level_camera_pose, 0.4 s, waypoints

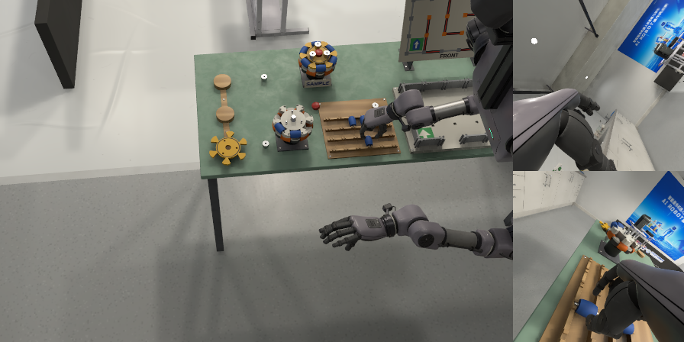R 447 1699 1171, 0 100 0, -100 0 8, 19, tips 15 23 124, 23 70 125, 5 43 74, -11 40 66, -27 38 59. L 248 1461 641, -70 65 -31, 70 71 -7, 96, tips 15 12 123, 26 -105 124, 5 -106 125, -16 -106 122, -40 -102 103. Base. Camera 2556, 1 86 51, 100 -1 0
R612925543500600500400500508019t500500500i500500500m500500500r500500500l500500500 L562865410430565469570571493096t500500500i500500500m500500500r500500500l500500500 B500500500

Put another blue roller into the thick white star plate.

R612931543500600500400500508019t500499500i500499500r500500499
